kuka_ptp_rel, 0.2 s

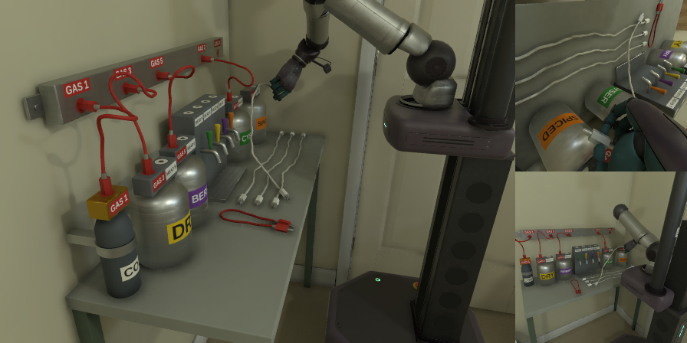R joints -5 57 -67 105 -82 -82 -36, 522 -253 194, 75 -30 -59, -3 87 -48, 4, tips 18 33 106, 19 59 108, 6 45 63, -10 43 56, -22 42 51. Torso joints 698. Base. Camera 250 1084 508, 22 -88 -41, -97 -24 0

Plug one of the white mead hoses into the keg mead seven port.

PTP_REL {A1 3.33, A2 -1.22, A3 2.72, A4 -2.39, A5 4.78, A6 -0.90, A7 3.20}
GRIP(0.0)
